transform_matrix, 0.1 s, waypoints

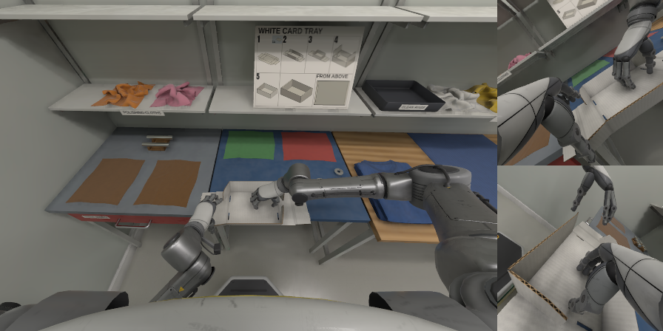R 470 -74 18, 0 0 -100, 0 100 0, 59, tips 12 13 134, 25 89 135, 6 88 135, -11 89 132. L 400 129 76, 30 -11 -95, -95 8 -31, 104, tips 9 10 133, 25 -112 135, 7 -113 135, -11 -113 131. Base. Head 0 50. Camera 127 0 709, 64 0 -77, 0 -100 0
right matrix: -1.000 0.002 0.001 0.470 0.002 1.000 0.004 -0.074 -0.001 0.004 -1.000 0.018; gripper: 0.059; thumb: 0.012 0.013 0.134; index: 0.025 0.089 0.135; middle: 0.006 0.088 0.135; ring: -0.011 0.089 0.132
left matrix: -0.110 -0.946 0.305 0.400 -0.990 0.079 -0.113 0.129 0.083 -0.314 -0.946 0.076; gripper: 0.104; thumb: 0.009 0.010 0.133; index: 0.025 -0.112 0.135; middle: 0.007 -0.113 0.135; ring: -0.011 -0.113 0.131
base: 0.000 0.000 0.000
head: 0.001 0.873

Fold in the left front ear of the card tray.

right matrix: -1.000 0.003 -0.005 0.469 0.003 1.000 -0.003 -0.075 0.005 -0.003 -1.000 0.009; gripper: 0.062; thumb: 0.012 0.014 0.135; index: 0.025 0.088 0.136; middle: 0.006 0.096 0.137
left matrix: -0.136 -0.886 0.444 0.401 -0.988 0.088 -0.125 0.122 0.072 -0.456 -0.887 0.060; gripper: 0.103; thumb: 0.009 0.009 0.133; index: 0.025 -0.113 0.134; middle: 0.006 -0.113 0.136
base: 0.000 0.000 0.001
head: 0.018 0.870
